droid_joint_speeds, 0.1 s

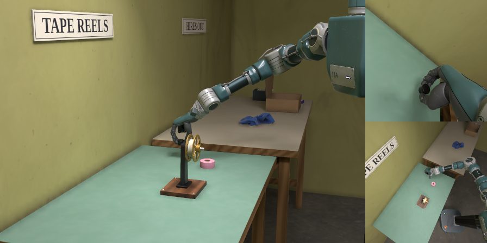R joints 10 77 -37 82 31 -37 66, 474 -590 73, 3 -14 -99, 82 -56 10, 17, tips 15 31 124, 23 63 125, 7 63 125, -10 40 61, -21 40 55. Torso joints 860. Base. Camera 762 1197 541, -16 -97 -21, -99 16 0

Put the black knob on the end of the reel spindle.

[-0.43, 0.26, 0.06, 0.80, -1.12, -0.33, 0.76, 0.98, 0.000, 0.000, 0.000, 0.000, -0.012, -0.007, 0.000, 0.000, 0.000, 0.000, 0.000, -0.013, 0.000, 0.000, 0.000, 0.000, 0.000, 0.000, 0.00]
